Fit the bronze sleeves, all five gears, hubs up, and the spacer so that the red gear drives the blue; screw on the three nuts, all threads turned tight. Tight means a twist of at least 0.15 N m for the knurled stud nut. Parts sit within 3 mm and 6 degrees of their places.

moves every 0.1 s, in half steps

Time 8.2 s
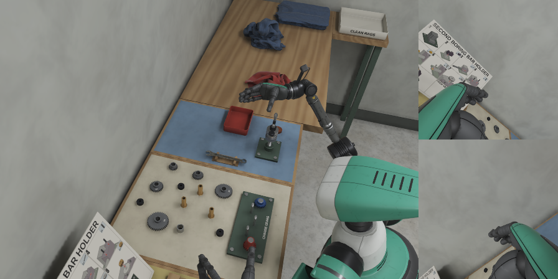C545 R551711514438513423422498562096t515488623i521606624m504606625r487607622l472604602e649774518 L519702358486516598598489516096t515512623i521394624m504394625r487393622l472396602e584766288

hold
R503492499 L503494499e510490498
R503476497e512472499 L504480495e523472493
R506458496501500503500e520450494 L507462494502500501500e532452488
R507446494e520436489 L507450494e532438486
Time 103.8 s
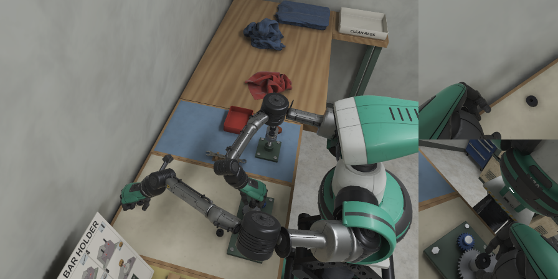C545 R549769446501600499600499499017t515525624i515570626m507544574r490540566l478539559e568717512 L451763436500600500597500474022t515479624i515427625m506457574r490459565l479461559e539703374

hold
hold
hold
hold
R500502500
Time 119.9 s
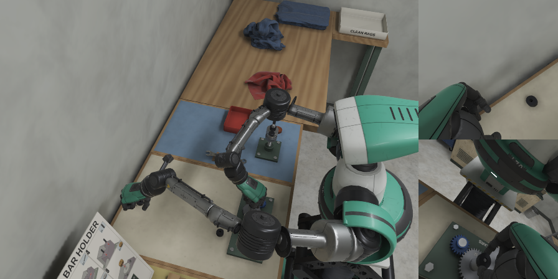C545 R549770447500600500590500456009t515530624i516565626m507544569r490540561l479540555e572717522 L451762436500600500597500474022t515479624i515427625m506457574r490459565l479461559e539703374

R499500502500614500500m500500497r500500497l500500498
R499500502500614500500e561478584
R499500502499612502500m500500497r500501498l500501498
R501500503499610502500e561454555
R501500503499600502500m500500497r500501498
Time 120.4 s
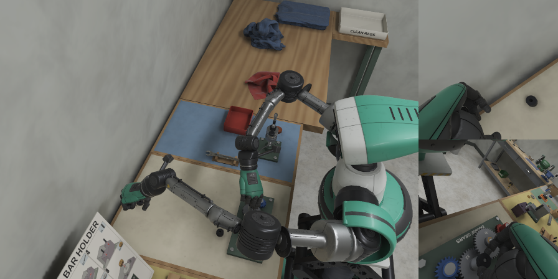C545 R549770447500600501508501400009t515530624i516565626m507544565r490541558l479541552e587710541 L451762436500600500597500474022t515479624i515427625m506457574r490459565l479461559e539703374

R502500501499584502500e542422514
R502500501500574500500m500501498r499501499l500501499
R501500503500570500500
R501502503500570500500e513442480
R502502501502568501500r500502499e499480488
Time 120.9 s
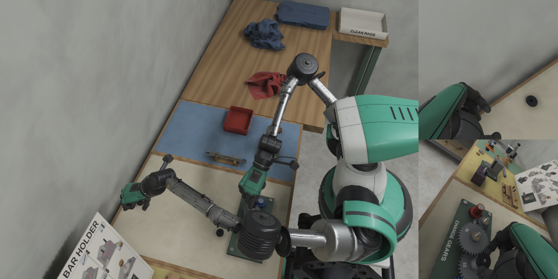C545 R550769447500600500442500419010t515530624i516564626m507545562r490541556l478542551e594692540 L451763436500600500597500474022t515479624i515427625m506457574r490459565l479461559e539703374

R502502501502570501500e482520496
R502500501501586503500e462540487
R502500501501602503500
R501500498501610503500
R501500498502612501500e437482400
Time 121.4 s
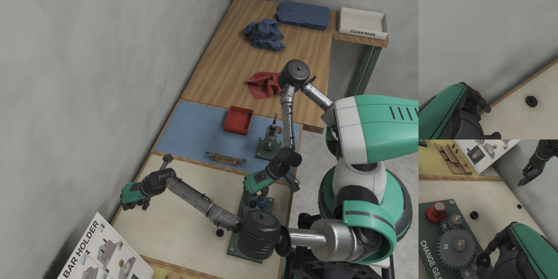C545 R550769447500600500401500488010t516529624i516564626m507545562r490543556l478542551e584695531 L451763436500600500597500474022t515479624i515427625m506457574r490459565l479461559e539703374

R501500498500614500500
R501500498502612501500e452492391
R501500498502612501500e464492399
R501500498502612501500e473500413
R499500497501612498500e482500422
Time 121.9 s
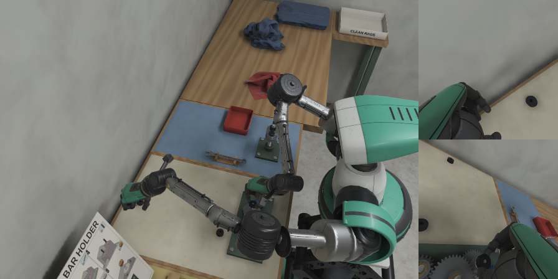C545 R550770447499600500440500580010t515529624i516563626m507545562r490543556l478542551e572694505 L451763436500600500597500474022t515479624i515427625m506457574r490459565l479461559e539703374

R499500497501608498500e478530451
R499498497500570500500e478548479
R501500498498528499500
R501500498
hold
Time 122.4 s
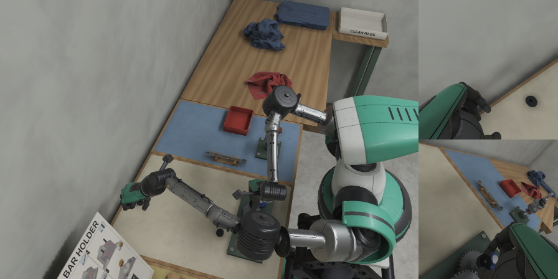C545 R550770447500600500489500599010t514529624i516564626m507545562r490543556l478542551e569699499 L451763436500600500597500474022t515479624i515427625m506457574r490459565l479461559e539703374

Rt504514496i502486495
R499500497501496498500t501505499i500494499
R499500497500488500500t500499500i500501500
R501498498498460499500t499498500e510476511
R500500500498428499500t500498500i501501500
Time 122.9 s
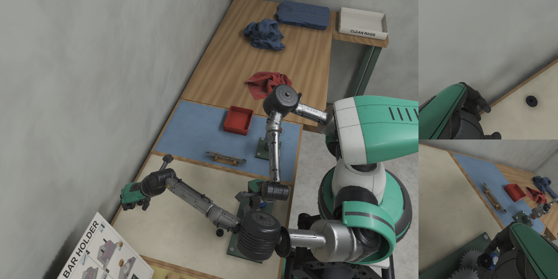C545 R549770446500600500481500598012t514528624i515566626m507545562r490543556l478542551e570697500 L451763436500600500597500474022t515479624i515427625m506457574r490459565l479461559e539703374

R502500501500410500500t500497500i500501500e520470539
R504500502500404500500t500495500i500504499m500500501r500499501l500500501
R501498503500402500500t501497500m500499505r500498504l500499504
R501500503501400498500t501499500i500502499m500499506l500499503e534488581
R501500503501400498500m500500506r500499506l501498505
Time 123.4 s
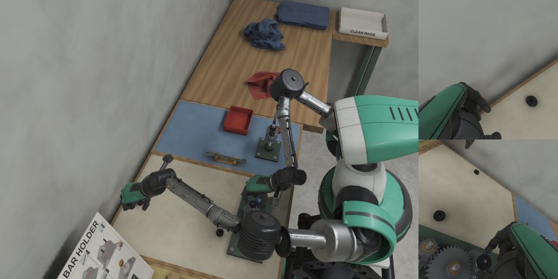C545 R550770446500600500413500550019t514524624i516570625m507544566r490541558l478541553e576692516 L451763436500600500597500474022t515479624i515427625m506457574r490459565l479461559e539703374

R502500501498402499500m499500506r500499505l500500503
R502500501498402499500m499500505r500499504l500500503e553514593
R501500503498402499500m500500502r500500502l500500502
R499498502498406499500i499499500m500500502r500500502
R499500502498410499500r500500502e541522551
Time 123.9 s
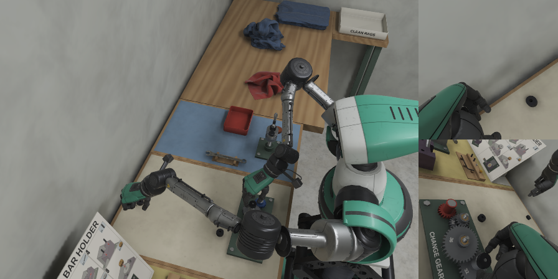C545 R550770447500600501412500453018t515524624i515570625m506544573r490540565l478540558e589696538 L451763436500600500597500474022t515479624i515427625m506457574r490459565l479461559e539703374

R497500501499416497500l501500501
R497500501499422497500
R498498499496426498500l500499501
R498498499498422499500l500499501e487570514
R497500501498418499500e476586505
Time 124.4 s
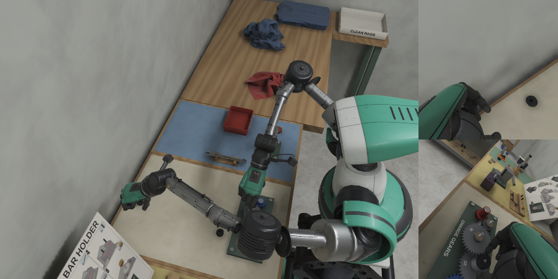C545 R550769447500600500460500408018t515524624i515570625m506543574r490540566l479539559e592706544 L451763436500600500597500474022t515479624i515427625m506457574r490459565l479461559e539703374

R497502501498412499500
R498500499500404500500
R501498498500422500500
R501498498498462499500
R500500500500490500500
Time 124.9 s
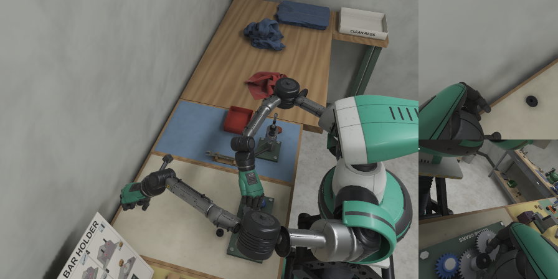C545 R549770447500600500532500405018t515524624i515570625m506543574r490540566l479539560e583719539 L451763436500600500597500474022t515479624i515427625m506457574r490459565l479461559e539703374

hold
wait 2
Rt500502500i500498500
Rt500504500i500495500
R502498501
Rt500504500i500495500
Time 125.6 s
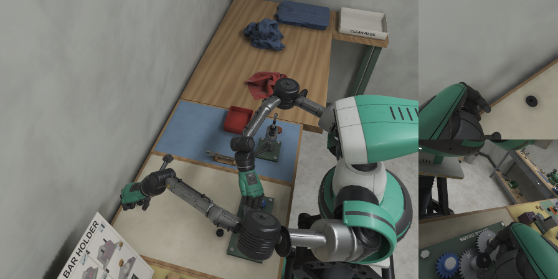C545 R549770447500600500533500406013t515527624i515567626m506544574r490540566l479539560e583719538 L451763436500600500597500474022t515479624i515427625m506457574r490459565l479461559e539703374

Rt500503500i500499500
Rt500503500
Rt501504499i501493498
Rt501513496i502483495m500500498r500500497l500501498
Rt502521493i504475491m500500497l501500497
Rt503523492i505474490m500500497r500500497l501501497
R500500500500508500500t502523492m500500497r500500497l501501497
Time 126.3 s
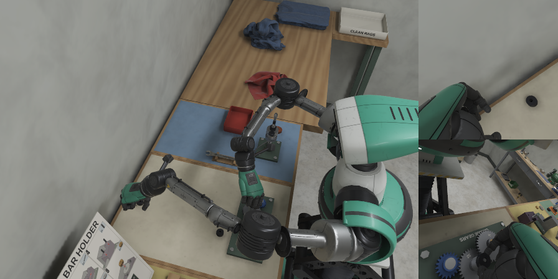C545 R549770447500600500533500406009t515530624i516565625m506544571r490540563l479539557e583719538 L451763436500600500597500474022t515479624i515427625m506457574r490459565l479461559e539703374

R499500502500546500500m500500497r500500497e524478524
R501500503502586501500t503523491i501475490m500500497r500500497l500500498
R503500503501594503500t506523491m500500497r500500497l500500498e545434531
R502500501499586502500
R500500500500580500500t508522492m500500497r500501497l500501498
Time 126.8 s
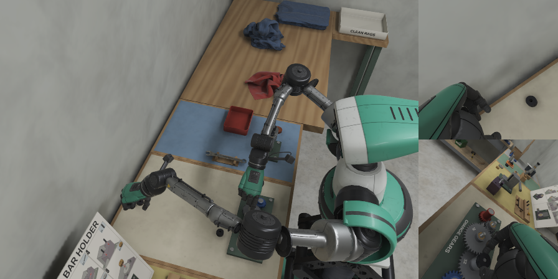C545 R549770447500600500462500407008t512531623i519564625m506544566r490540559l479540553e591707544 L451762436500600500597500474022t515479624i515427625m506457574r490459565l479461559e539703374

R500500500500578500500e512438488
R502500501502576501500e502440477
R503500499502576501500t508524491m500501498r499501499l500501499
R503500499499586502500
R501500498499594502500e459480445
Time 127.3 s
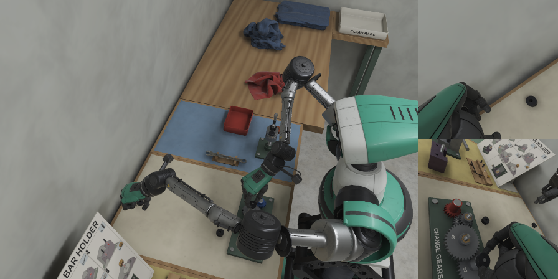C545 R550770447500600500414500450009t514530624i519564625m506545563r490542557l478542552e590695539 L451763436500600500597500474022t515479624i515427625m506457574r490459565l479461559e539703374

R502500496500602500500t508524491r500502499l500500499
R502500496502610501500e441474401
R500500496502612501500
R500500496502612501500e449494392
R500500496502614501500
